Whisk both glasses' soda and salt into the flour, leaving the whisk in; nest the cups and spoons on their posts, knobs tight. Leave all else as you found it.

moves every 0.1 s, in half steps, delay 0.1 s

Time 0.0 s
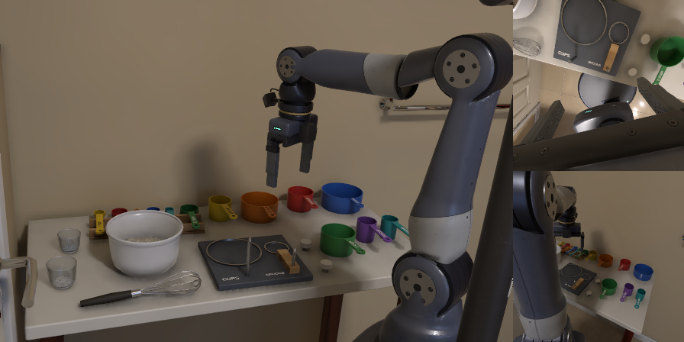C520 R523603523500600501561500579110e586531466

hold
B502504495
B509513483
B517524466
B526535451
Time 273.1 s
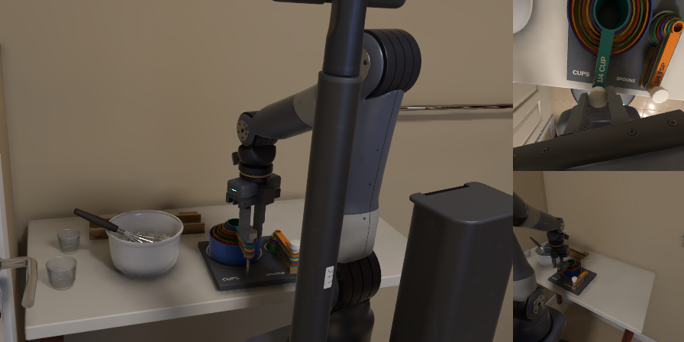C520 R506635517500600499586501551026e548532458

R499500504502618498500
R499500506502618498500
R499500506502620498500
R499500504502618498500
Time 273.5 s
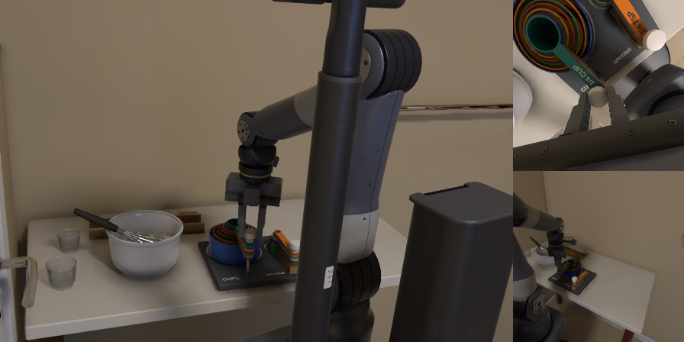C520 R506635517499600499594501466026e548532458

R501500504501618496500
R501500504500620498500
R501500504500620498500
R501500504500620498500
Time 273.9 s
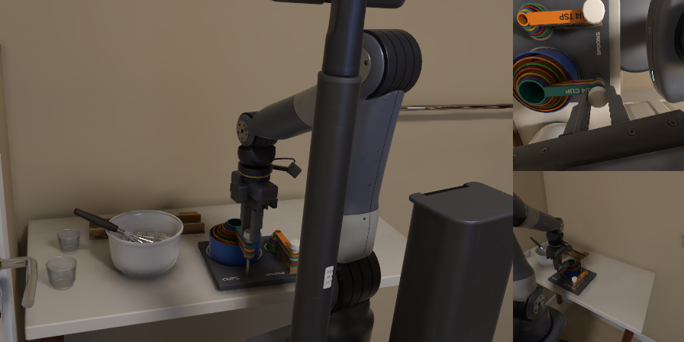C520 R506635517499600500533501405026e548532458

R502500502500618498500
R502500502500618498500
R502500502500608498500
R502500502500566498500
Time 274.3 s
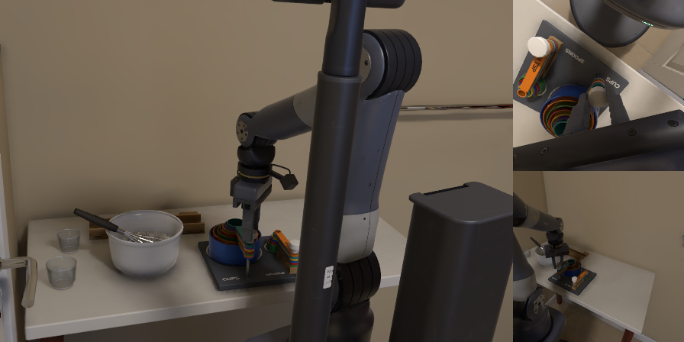C520 R506635517500600500448500415026e548532458

hold
R502500502500502500500
hold
hold
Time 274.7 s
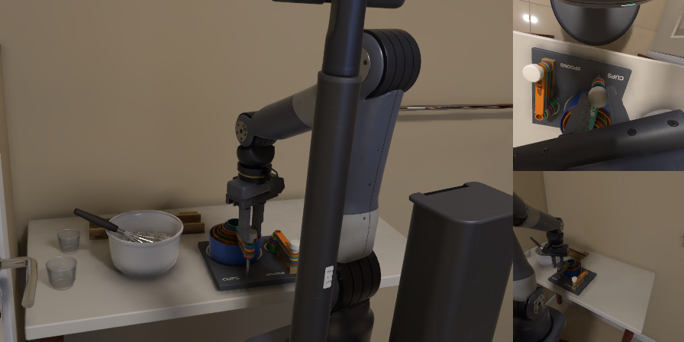C520 R506635517500600500433500426026e548532458

R502500500500500500500
hold
hold
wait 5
R502500500500500500510
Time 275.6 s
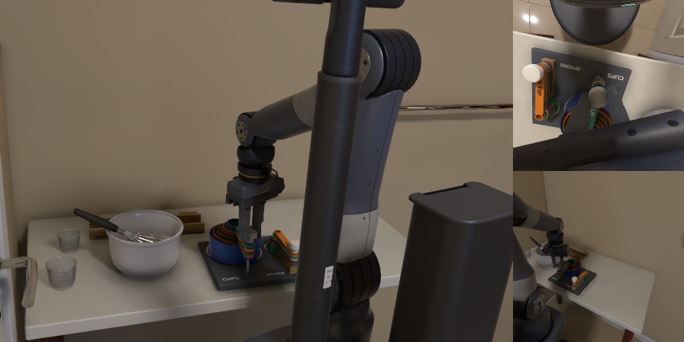C520 R506635517500600500433500426026e548532458

R502500500500500500509
hold
hold
hold
R500498500500466500500
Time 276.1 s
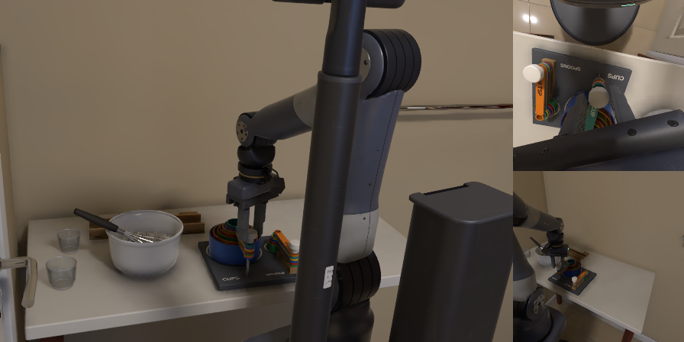C520 R506635517500600500433500426035e548532458

R500498502500420500500
R500500502500394500500
R500500500500390500500
R500500500500388502500
